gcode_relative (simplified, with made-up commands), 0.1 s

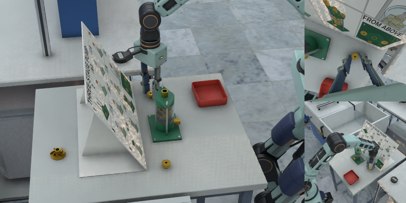R 580 46 30, -1 0 -100, 77 -64 0, 33. Base. Camera 462 1404 1059, 7 -78 -62, -100 -8 0

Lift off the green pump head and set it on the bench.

G91 G1 X0.0 Y0.0 Z12.0 A0.0 B0.0 C-3.5 S32.9
